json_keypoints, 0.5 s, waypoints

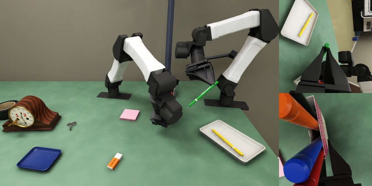R 241 29 39, -47 11 -88, 23 97 -1, 11. L 236 193 189, 82 11 -56, 55 -42 72, 9. Camera 871 71 464, -86 -23 -46, -23 97 -5
{"right": {"points": [297.6, 16.1, 144.5, 237.4, 13.4, 39.6, 244.5, 44.0, 39.4]}, "left": {"points": [137.7, 180.3, 255.6, 244.3, 187.1, 199.0, 228.6, 199.2, 178.3]}}

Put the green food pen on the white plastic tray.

{"right": {"points": [297.6, 16.1, 144.5, 237.6, 14.5, 39.5, 244.2, 43.0, 39.4]}, "left": {"points": [152.8, 186.5, 226.1, 252.9, 216.5, 165.8, 238.1, 213.6, 145.2]}}
